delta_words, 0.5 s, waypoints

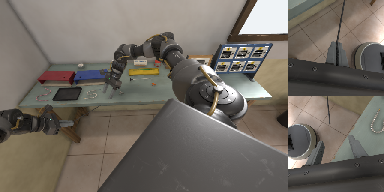R -235 561 514, -44 77 -46, -72 0 69, 60. L -414 600 329, 48 76 44, 67 0 -74, 3. Camera 649, 0 75 67, 100 0 0

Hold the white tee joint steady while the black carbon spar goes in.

R right 64 down 24 away 92 tipnear 1 ccw 7 L right 0 close 3
